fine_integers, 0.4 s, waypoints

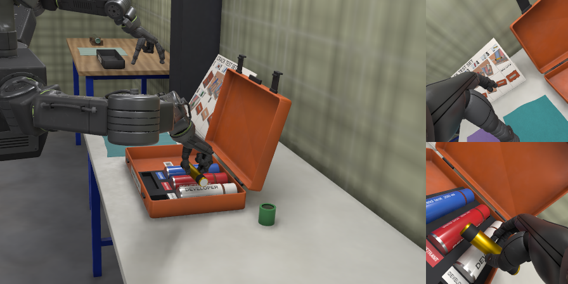R 475 -211 106, -5 7 -100, 100 1 -5, 20, tips 13 22 105, 20 55 106, 6 55 105, -9 36 47, -19 35 43. L 516 270 305, 0 0 -100, -100 0 0, 81, tips 13 11 103, 20 -89 104, 5 -90 105, -8 -33 56, -18 -32 50. Base. Camera -58 -1330 607, 44 84 -32, 89 -45 5
47496,-21090,10563,-21455,-21728,-278,2007,1273,2234,10451,2004,5489,10565,556,5512,10529,-887,3584,4675,-1858,3497,4257,51628,27013,30489,22210,-22188,13,8060,1265,1061,10321,1980,-8895,10429,533,-8953,10525,-836,-3341,5586,-1819,-3246,5047,0,0,0

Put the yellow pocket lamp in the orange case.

47549,-21109,10550,-21445,-21716,-292,516,1398,3961,9885,1873,4592,10314,481,4705,10183,-904,3603,4647,-1830,3495,4256,51686,26985,30463,22215,-22196,-13,8060,1260,1033,10330,1986,-8900,10427,488,-8954,10525,-846,-3364,5562,-1805,-3247,5038,-3798,8207,-15
